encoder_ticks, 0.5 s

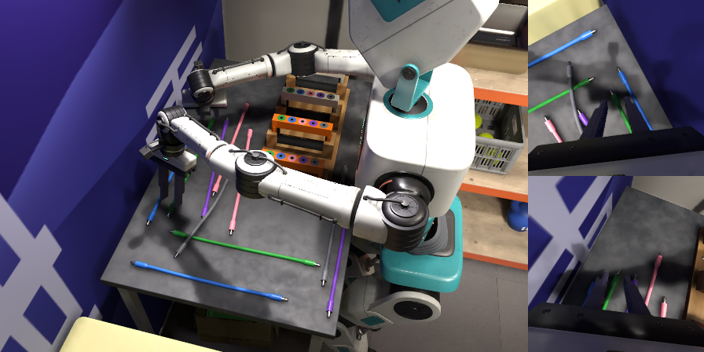R joints 73 17 -74 55 44 -99 -71, 627 -265 45, 12 -45 -89, -96 -27 0, 36. L joints 86 -9 -102 27 84 -86 -72, 626 81 43, 8 24 -97, 95 -33 -1, 39. Torso joints 299. Base. Camera 175 808 1120, 16 -62 -77, -97 -24 0
2883,2237,1208,2674,2554,918,1235,36,3023,1950,893,2354,3003,1071,1228,39,299,0,0,2048

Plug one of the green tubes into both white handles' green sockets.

2856,2225,1201,2647,2540,951,1246,36,2985,1922,891,2295,2987,1101,1205,39,299,0,0,2048
